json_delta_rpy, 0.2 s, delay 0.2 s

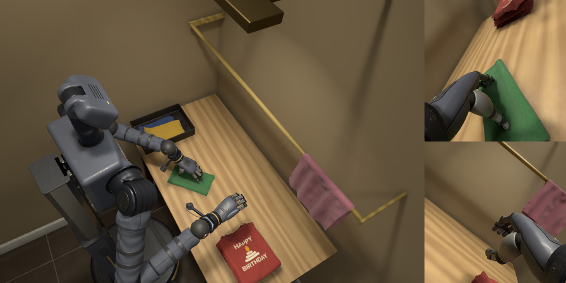R 426 -334 1022, 64 3 -77, 77 4 64, 46, tips 15 17 124, 21 77 125, 4 77 125, -13 77 121, -28 79 109. L 409 -16 815, 1 -2 -100, -54 84 -2, 96, tips 16 11 123, 21 -105 125, 4 -104 125, -13 -105 122, -28 -103 103. Base. Camera -45 -696 2248, 39 44 -81, 79 -61 4

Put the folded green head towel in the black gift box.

{"right": {"grip": 0.48}, "left": {"position": {"x": -4.0, "y": 14.8, "z": 0.0}, "rotation": {"roll": 0.1, "pitch": 0.0, "yaw": 6.2}, "thumb": {"thumb_x": -1.2, "thumb_y": 0.2, "thumb_z": -0.4}}}
